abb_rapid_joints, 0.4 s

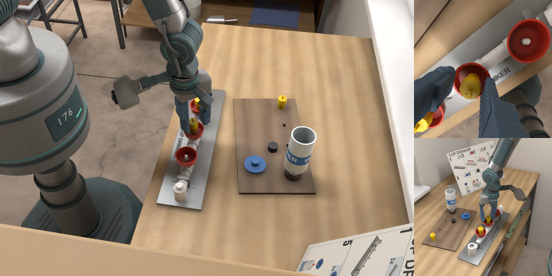R joints -5 37 119 1 23 -132, 495 45 96, 0 1 -100, -69 -72 -1, 37. Torso joints 266. Base. Camera 763 -561 795, -22 62 -75, 94 33 0
MoveAbsJ [-5.4,37.0,119.2,0.8,23.4,-131.7], vmax, fine, tool0;
g_MoveTo 36.9;
Set_torso [266.3];
Set_base [0.0,0.0,0.0];

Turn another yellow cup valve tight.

MoveAbsJ [-5.2,37.6,117.6,0.2,24.4,-165.1], vmax, fine, tool0;
Set_base [0.2,0.0,0.0];
